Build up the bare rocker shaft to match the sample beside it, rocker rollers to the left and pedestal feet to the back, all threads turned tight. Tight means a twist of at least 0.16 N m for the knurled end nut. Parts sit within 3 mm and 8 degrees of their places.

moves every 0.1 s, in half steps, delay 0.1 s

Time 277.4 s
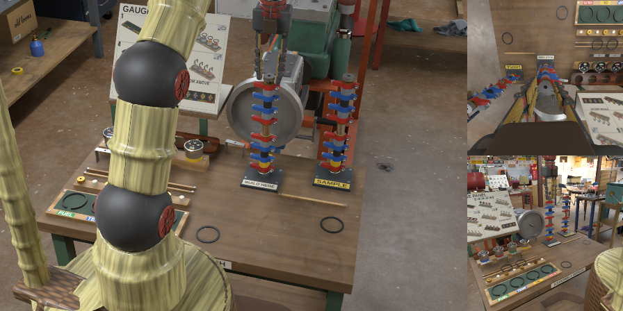C536 R528674577500600500401500515037e490573483

R501496496500386500500
R501496496500382500500
R500496497500382500500
R500496497500382500500
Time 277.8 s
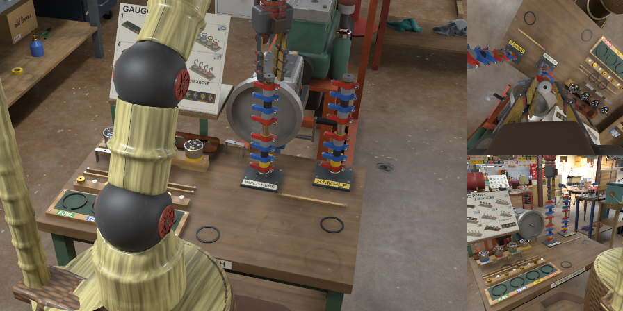C536 R528674577500600500420500440037e490572483

R500496497500382500500
R501498496500382500500
R503498497500382500500
R503496497500382500500
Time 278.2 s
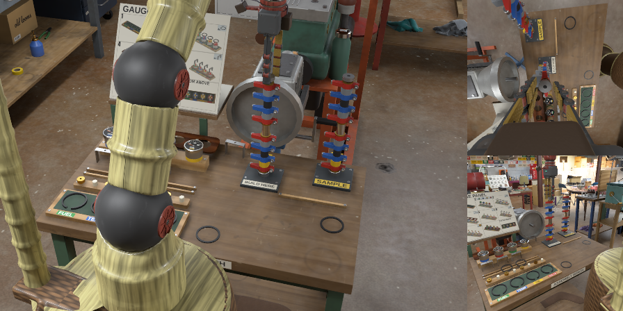C536 R528674577500600500492500400037e490572483

R500496497500382500500
R500496497500382500500
R500498497499382499500
R501498496499382499500
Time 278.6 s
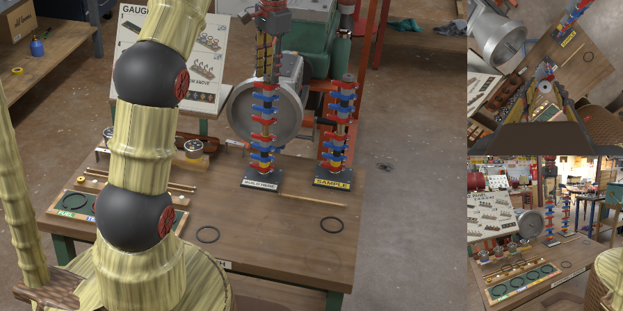C536 R528674577500600500569500428037e490573483

R501498496500382500500
R501496496500382500500
R500496497500382500500
R500496497500382500500
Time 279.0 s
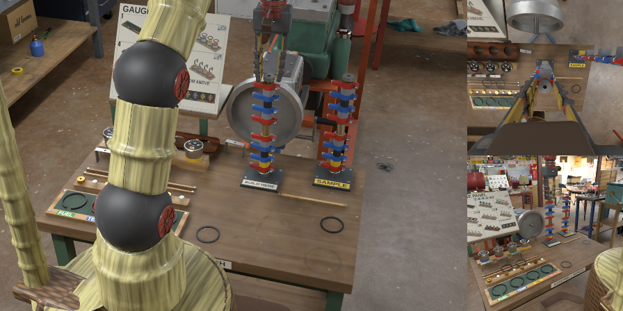C536 R528674577500600500599500514037e490573483

R501496499500382500500
R503496497500382500500
R500498497500382500500
R500498497500382500500
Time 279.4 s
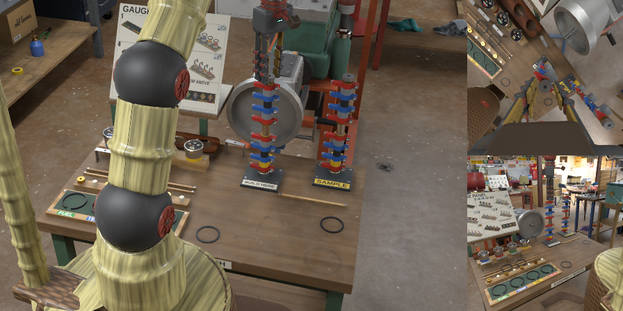C536 R528674577500600499563501577037e491573483

R500496497501382499500
R501496496501384499500
R501496496500384500500
R501498496500382500500
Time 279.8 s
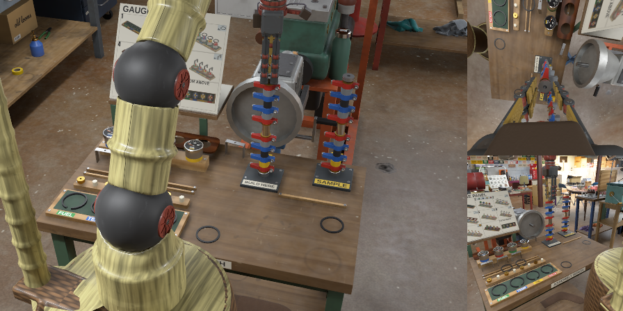C536 R528674577500600500485500599037e490573483

R501496499500382500500
R500496497500390500500
R500496497500428500500
hold
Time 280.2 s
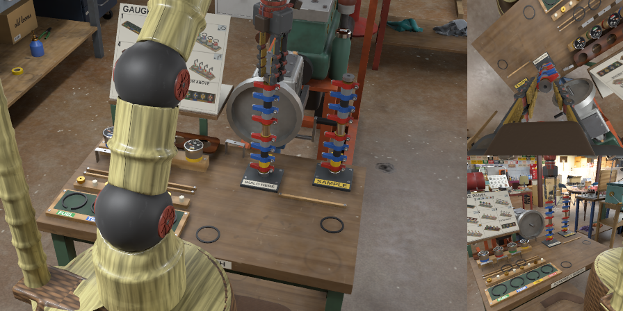C536 R528674577500600500419500559037e490573483

R501498496500496500500
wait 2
R500496497
R500496497500500500486
R500496497500502500500
R501496496500506500500
